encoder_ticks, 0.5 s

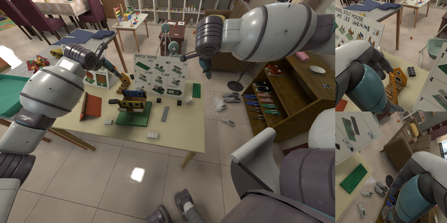R joints 132 81 -110 134 51 -105 75, 519 -476 284, -25 -35 -91, 82 -57 0, 14, tips 22 34 153, 23 82 155, 9 54 92. L joints 84 22 -56 89 38 -69 74, 878 -60 217, 6 -49 -87, -98 -18 3, 74, tips 21 -11 153, 30 -107 155, 6 -103 154. Torso joints 463. Base. Head -30 55. Camera 188 -36 650, 50 -29 -82, -50 -87 0
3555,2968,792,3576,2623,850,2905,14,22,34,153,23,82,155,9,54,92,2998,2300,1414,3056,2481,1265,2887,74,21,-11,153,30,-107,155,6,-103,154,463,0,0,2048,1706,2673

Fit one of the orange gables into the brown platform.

3555,2968,791,3576,2622,849,2905,14,22,34,153,23,82,155,9,54,93,2990,2390,1436,3138,2712,1305,2632,58,22,-18,153,30,-100,155,6,-102,154,463,0,0,2048,1707,2673
